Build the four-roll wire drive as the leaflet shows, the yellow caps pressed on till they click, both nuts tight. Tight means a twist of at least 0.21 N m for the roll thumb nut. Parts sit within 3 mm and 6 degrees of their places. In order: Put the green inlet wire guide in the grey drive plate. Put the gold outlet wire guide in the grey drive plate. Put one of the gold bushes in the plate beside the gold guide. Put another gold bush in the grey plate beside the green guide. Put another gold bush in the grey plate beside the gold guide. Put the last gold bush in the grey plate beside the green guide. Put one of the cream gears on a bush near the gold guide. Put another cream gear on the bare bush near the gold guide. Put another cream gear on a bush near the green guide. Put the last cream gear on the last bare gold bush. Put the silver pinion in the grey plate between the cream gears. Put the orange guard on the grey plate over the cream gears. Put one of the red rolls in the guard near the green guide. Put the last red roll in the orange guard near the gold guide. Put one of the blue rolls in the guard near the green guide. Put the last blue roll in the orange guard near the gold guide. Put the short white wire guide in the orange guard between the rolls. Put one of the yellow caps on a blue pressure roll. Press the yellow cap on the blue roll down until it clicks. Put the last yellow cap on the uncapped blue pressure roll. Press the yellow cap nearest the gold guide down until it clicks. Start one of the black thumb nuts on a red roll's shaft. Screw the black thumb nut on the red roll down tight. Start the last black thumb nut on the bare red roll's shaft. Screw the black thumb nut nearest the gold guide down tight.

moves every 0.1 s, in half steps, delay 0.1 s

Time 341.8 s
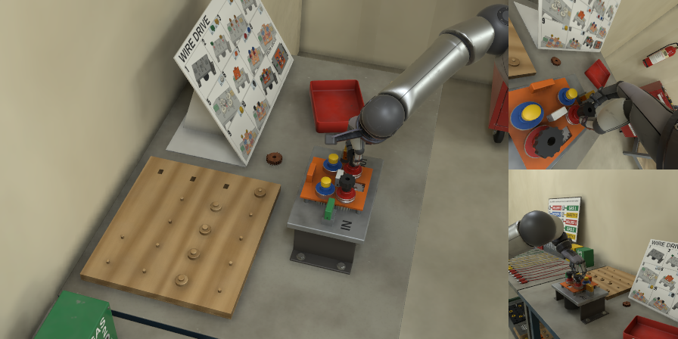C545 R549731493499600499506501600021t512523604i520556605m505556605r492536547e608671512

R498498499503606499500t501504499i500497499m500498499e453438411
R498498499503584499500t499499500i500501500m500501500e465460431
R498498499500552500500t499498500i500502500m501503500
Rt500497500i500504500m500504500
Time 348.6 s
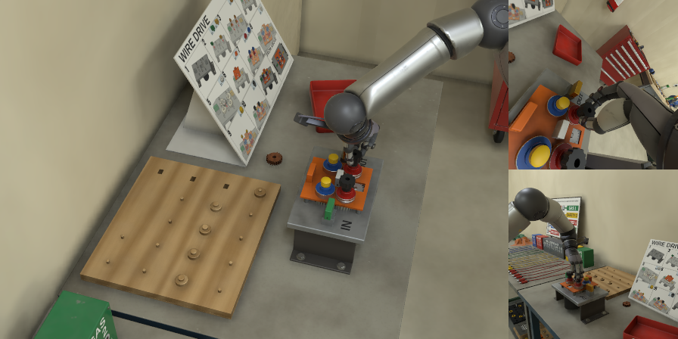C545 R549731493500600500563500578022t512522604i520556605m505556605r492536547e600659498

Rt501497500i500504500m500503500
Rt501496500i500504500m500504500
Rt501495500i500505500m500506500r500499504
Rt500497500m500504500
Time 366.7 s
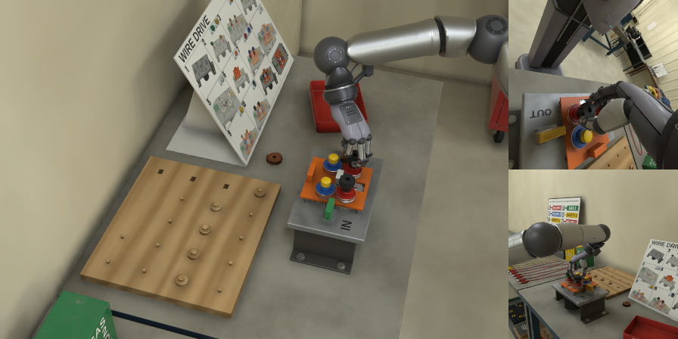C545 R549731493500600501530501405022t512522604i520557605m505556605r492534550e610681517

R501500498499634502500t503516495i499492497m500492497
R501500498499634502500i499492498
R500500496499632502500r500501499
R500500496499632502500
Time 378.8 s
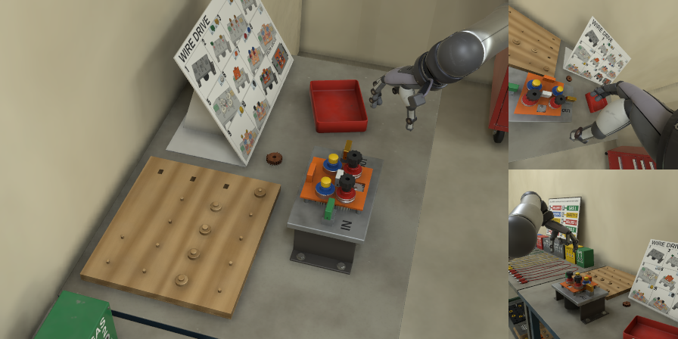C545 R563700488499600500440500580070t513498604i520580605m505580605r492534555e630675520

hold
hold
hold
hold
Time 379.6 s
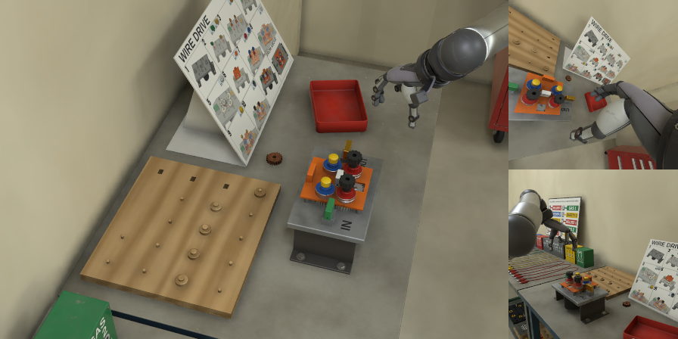C545 R563699488500600500440500580070t513498604i520580605m505580605r492534555e630675520

hold
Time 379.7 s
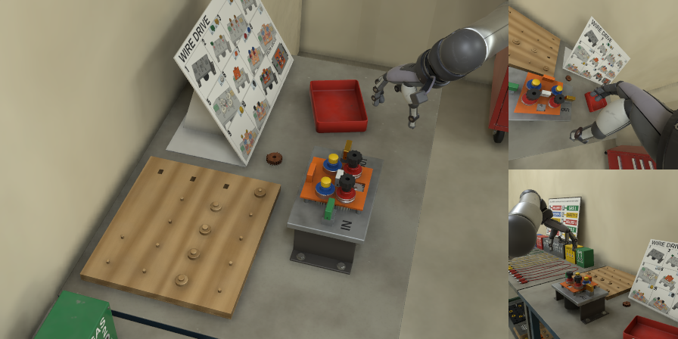C545 R563699488500600500440500580070t513498604i520580605m505580605r492534555e630675520

hold
hold
hold
hold
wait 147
done
